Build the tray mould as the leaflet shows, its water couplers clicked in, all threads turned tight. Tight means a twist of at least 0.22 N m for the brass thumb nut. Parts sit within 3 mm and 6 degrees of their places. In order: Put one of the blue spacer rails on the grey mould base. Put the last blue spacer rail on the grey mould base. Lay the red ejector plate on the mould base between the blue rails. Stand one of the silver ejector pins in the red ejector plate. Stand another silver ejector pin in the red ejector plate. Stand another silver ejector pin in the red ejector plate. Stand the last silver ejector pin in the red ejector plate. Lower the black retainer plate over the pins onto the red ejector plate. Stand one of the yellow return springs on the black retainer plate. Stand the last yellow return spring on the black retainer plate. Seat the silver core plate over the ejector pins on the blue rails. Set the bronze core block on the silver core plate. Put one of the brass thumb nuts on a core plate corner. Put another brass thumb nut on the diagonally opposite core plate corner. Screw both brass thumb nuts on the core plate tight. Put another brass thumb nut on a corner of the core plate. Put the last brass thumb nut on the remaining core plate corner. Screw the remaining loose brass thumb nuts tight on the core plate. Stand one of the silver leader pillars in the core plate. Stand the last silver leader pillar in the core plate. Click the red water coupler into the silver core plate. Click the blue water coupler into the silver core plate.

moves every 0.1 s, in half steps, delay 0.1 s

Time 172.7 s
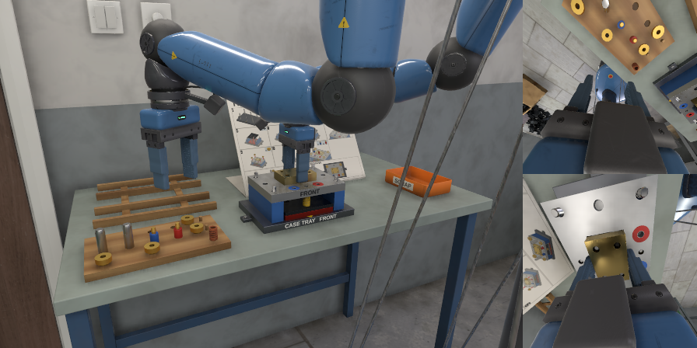C518 R520572466501600500539500408059e590503429 L460553405500600500555500583060e526509361

R500488500
hold
hold
hold
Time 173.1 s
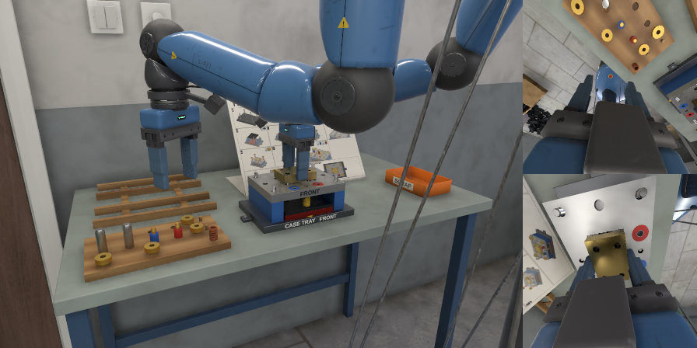C518 R520571466500600500539500408059e590503429 L460553405500600500555500583060e526510361

R500502500
R498508499
hold
R501496498
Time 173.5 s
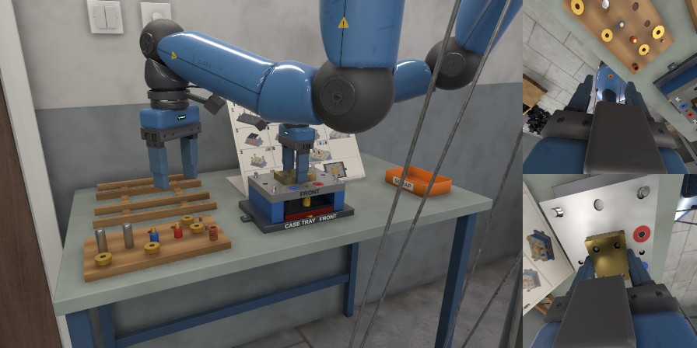C518 R519573466500600500539500408059e590503429 L460553405500600500555500583060e526509361

hold
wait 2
R500498500500500500513
R500496500
hold
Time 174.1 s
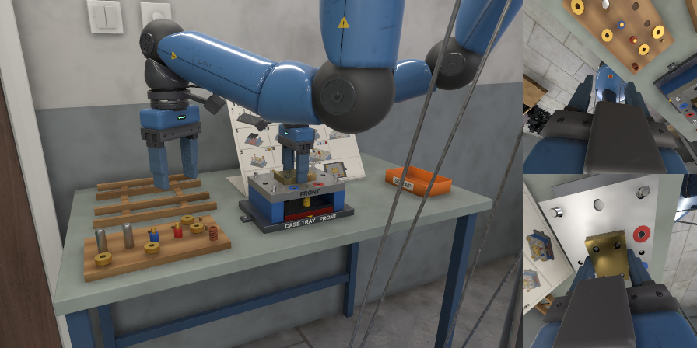C518 R519573466500600500539500408059e589503429 L460553405500600500555500583060e526509361

hold
hold
hold
hold
